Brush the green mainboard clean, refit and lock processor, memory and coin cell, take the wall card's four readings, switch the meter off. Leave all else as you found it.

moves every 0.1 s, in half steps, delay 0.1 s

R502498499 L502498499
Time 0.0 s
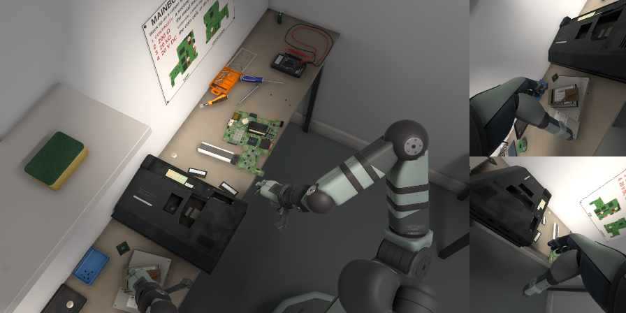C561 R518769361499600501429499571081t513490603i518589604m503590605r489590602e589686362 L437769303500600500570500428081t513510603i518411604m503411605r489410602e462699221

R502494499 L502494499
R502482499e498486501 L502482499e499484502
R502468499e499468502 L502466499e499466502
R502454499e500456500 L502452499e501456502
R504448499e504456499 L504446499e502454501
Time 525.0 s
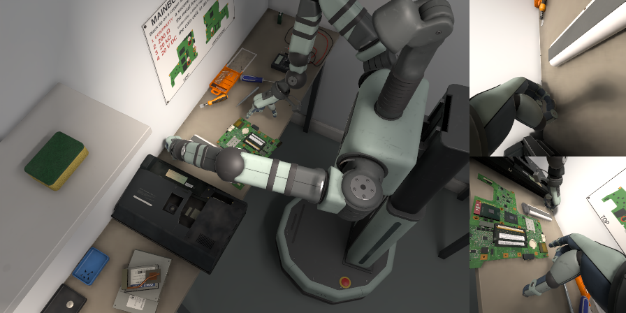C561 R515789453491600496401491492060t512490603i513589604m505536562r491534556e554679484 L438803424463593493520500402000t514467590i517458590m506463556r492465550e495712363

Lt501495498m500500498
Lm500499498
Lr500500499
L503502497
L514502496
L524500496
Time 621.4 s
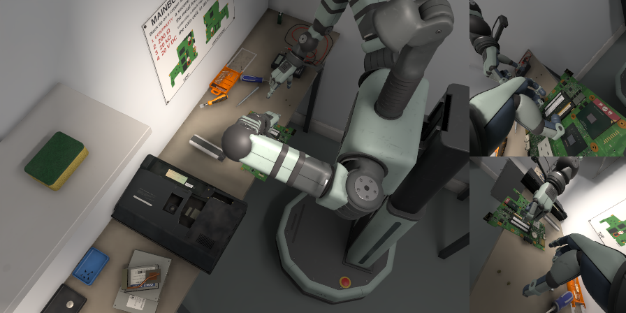C561 R532787478486598490420482443060t512490603i513589604m505536562r491534556e582681505 L525794441503600504448505415029t513489591i513432591m505463562r491466555e499699370

hold
L501496498
hold
hold
hold
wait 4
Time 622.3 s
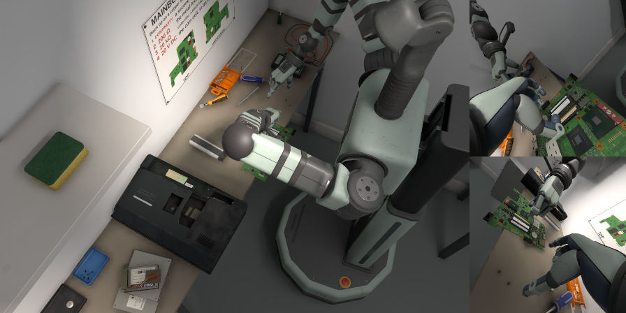C561 R532787478486598490420482443060t512490603i513589604m505536562r491534556e582681505 L525791441503600504448505415029t513489591i513432591m505463562r491466555e500695369

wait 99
L471496491t500503501i500497502
L440494483t500506505i500494506
L418494479
L411494478t500504504
L407494477
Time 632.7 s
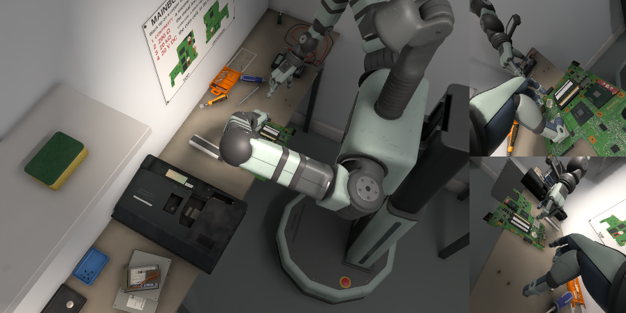C561 R532787478486598490420482443060t512490603i513589604m505536562r491534556e582681505 L512790438503600504448505415038t513495595i513426597m505463562r491466555e499695365

L407494477498502501500
L407498477
L407500479497502503500
L407504479497504503500
L410506481497504503500
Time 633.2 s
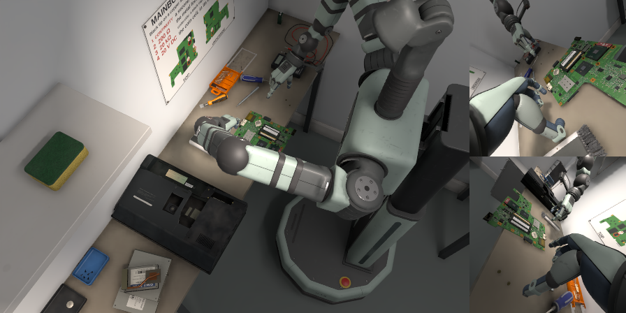C561 R532787478486598490420482443060t512490603i513589604m505536562r491534556e582681505 L487789433502600503446503416039t513496596i513426597m505463562r491466555e497698361

L417504483497504503500
L432502485497504503500
L462502489
L486500493
hold
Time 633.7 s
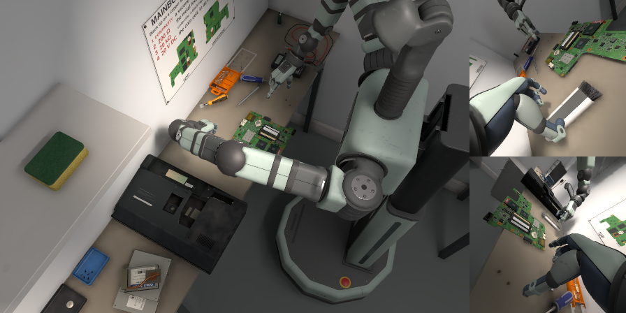C561 R532787478486598490420482443060t512490603i513589604m505536562r491534556e582681505 L470790430501600500443500418039t513496596i513426597m505463562r491466555e496707365

hold
hold
hold
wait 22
L500518492
L496536485
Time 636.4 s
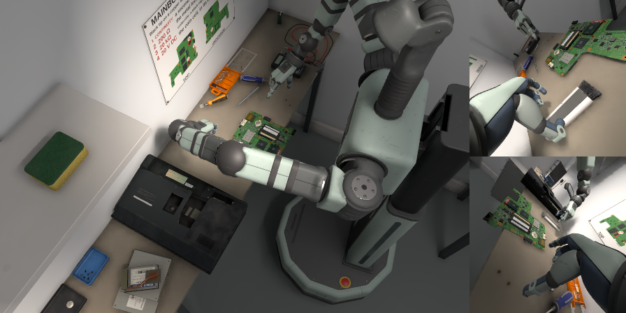C561 R532787478486598490420482443060t512490603i513589604m505536562r491534556e582681505 L470790430500600500443500418039t513496596i513426597m505463562r491466555e496707365

L496542485
L497536490
L501532496
L503526497
L503516497
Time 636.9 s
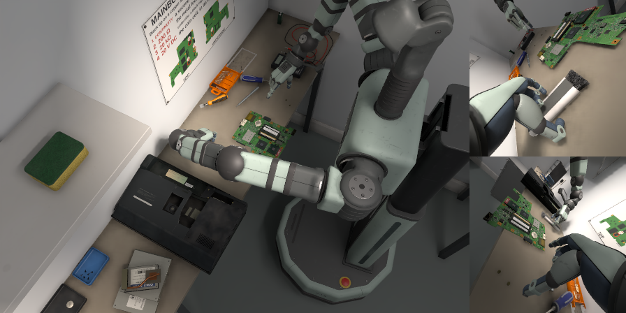C561 R532787478486598490420482443060t512490603i513589604m505536562r491534556e582681505 L469801428501600500443500418039t513496596i513426597m505463562r491466555e496715365

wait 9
Lt500499499i500501499
Lt500496496i500504495
Lt500493495i500508495
Lt500490495i500509496
Lt500495498i500504499
